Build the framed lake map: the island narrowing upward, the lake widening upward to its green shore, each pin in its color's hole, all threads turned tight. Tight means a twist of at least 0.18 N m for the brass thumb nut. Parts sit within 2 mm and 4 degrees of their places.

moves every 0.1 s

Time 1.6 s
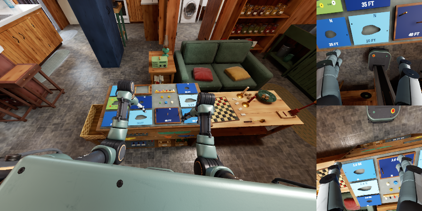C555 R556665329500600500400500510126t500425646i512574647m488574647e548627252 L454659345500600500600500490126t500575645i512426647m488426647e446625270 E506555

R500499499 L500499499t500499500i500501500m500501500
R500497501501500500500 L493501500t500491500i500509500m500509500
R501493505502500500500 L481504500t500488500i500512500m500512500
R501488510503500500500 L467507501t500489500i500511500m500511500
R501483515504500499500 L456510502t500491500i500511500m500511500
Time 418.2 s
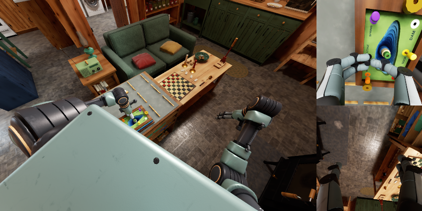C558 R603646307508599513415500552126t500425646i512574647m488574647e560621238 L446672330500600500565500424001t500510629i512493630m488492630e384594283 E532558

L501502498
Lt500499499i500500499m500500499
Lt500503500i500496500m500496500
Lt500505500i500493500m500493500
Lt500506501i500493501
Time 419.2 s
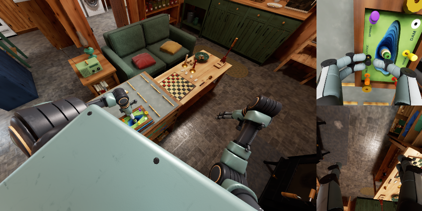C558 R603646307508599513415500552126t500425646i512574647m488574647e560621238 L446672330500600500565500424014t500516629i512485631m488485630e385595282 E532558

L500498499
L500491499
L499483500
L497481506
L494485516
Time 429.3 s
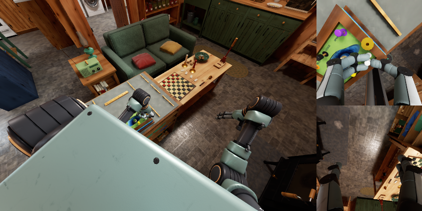C558 R603646307508599513415500552126t500425646i512574647m488574647e560621238 L474669326500600500599500483001t500510629i512493630m488491630e427627265 E532558

L500504499
L500503499
L500503499
L500502499
hold
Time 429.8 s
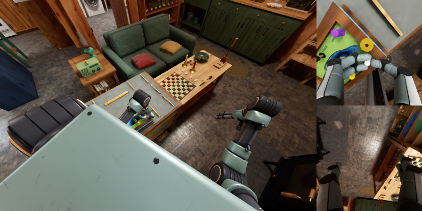C558 R603646307508599513415500552126t500425646i512574647m488574647e560621238 L475671326500600500599500483001t500510629i512493630m488491630e427628264 E532558

hold
hold
L500500499
L500502499
L500503499
L500502498i500501500
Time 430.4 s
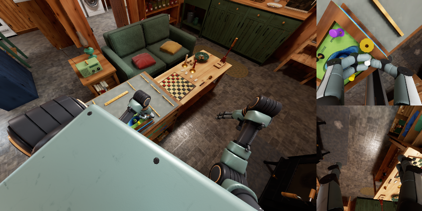C558 R603646307508599513415500552126t500425646i512574647m488574647e560621238 L475672326500600500599500483001t500510629i512493630m488491630e428628264 E532558

L500501498t500499500m500501500
Lt500501500i500499500m500499500
L500500499t500502500i500498500m500498500
Lt500504500i500496500m500496500
Lt500505500i500495500m500495500
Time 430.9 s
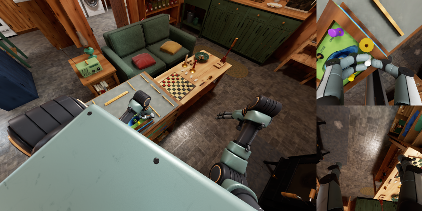C558 R603646307508599513415500552126t500425646i512574647m488574647e560621238 L475672326499600500599500483006t500513629i512490630m488488630e428628264 E532558

hold
Lt500502500i500496500m500498500
hold
hold
hold
hold
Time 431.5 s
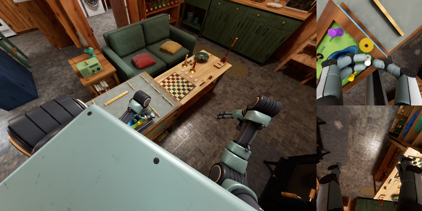C558 R603646307508599513415500552126t500425646i512574647m488574647e560621238 L475672326500600500599500483013t500515629i512486630m488485630e428628264 E532558

L500491499
L500483499t500504500i500496500m500496500
L500478500t500513502i500487500m500488500
L499478500t500519504i500480505m500480505
L499486499t500520510i500478514m500478514
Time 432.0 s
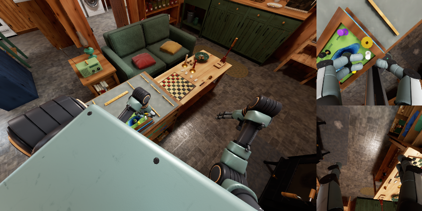C558 R603646307508599513415500552126t500425646i512574647m488574647e560621238 L475665326500600500599500483033t500526631i512476631m488476631e427627267 E532558

Lt500518513m500485512
L500499499
Li500495504m500495504
Li500497502
L500499499
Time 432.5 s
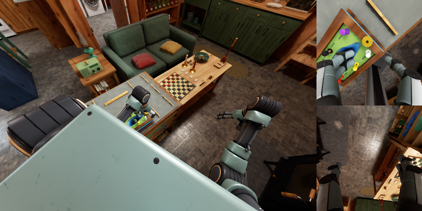C558 R603646307508599513415500552126t500425646i512574647m488574647e560621238 L475664326500600500599500484069t500544644i512458645m488458645e427627267 E532558

hold
hold
hold
R500494499e501495500 L500494499e500495500
R500486499e501487500 L500486499e500487500
R500477499e501479501 L500477499e500480500
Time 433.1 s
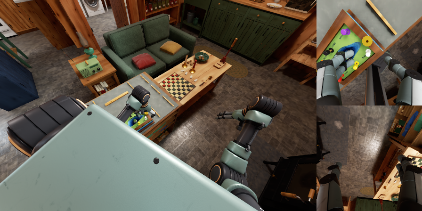C558 R603645307508599513415500552126t500425646i512574647m488574647e560621238 L475663326500600500599500483070t500544644i512457646m488457646e427627267 E532558

R500473499e501477502 L500473499e500477502
R500473499e501477502 L500473499e500478502
R500474499e501477502 L500474499e500478502
R499478499e500478500 L499478499e500478500
R500479499e500478499 L500480499e500478499
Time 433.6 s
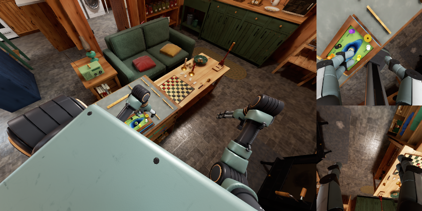C558 R603644307508599513415500552126t500425646i512574647m488574647e560620239 L475662326500600500599500483070t500544644i512457646m488457646e426627268 E532558

R500485499e500481498 L500486499e501480497
hold
hold
L500499499
hold
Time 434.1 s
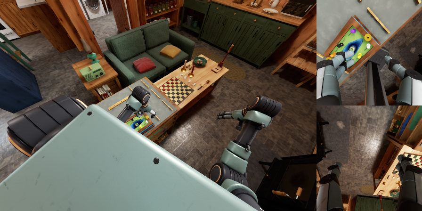C558 R603646307508599513415500552126t500425646i512574647m488574647e560621238 L475664326500600500599500483070t500544644i512457646m488457646e427627267 E532558

hold
Lt500506502i500494501m500494501
Lt500515502i500486501m500486501
Lt500523502i500478501m500478501
Lt500527500i500479501m500474500
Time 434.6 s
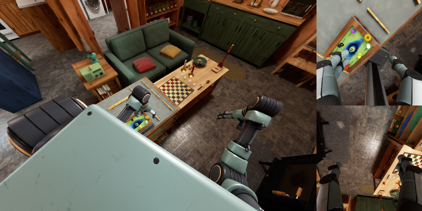C558 R603646307508599513415500552126t500425646i512574647m488574647e560621238 L475664326500600500599500483104t500561646i512441647m488440647e427627267 E532558

Lt500518499i500485500
Lt500509499i500489499
hold
hold
hold
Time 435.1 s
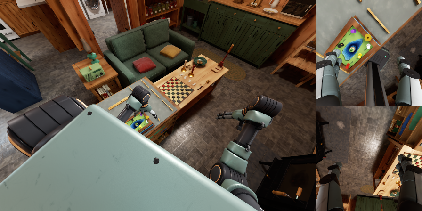C558 R603646307508599513415500552126t500425646i512574647m488574647e560621238 L475664326500600500599500483126t500575645i512426646m488425647e427627267 E532558

hold
hold
hold
hold
hold
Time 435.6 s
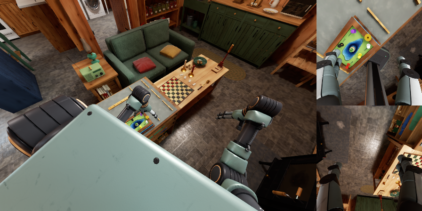C558 R603646307508599513415500552126t500425646i512574647m488574647e560621238 L475664326500600500599500483126t500575645i512426646m488425647e427627267 E532558

done
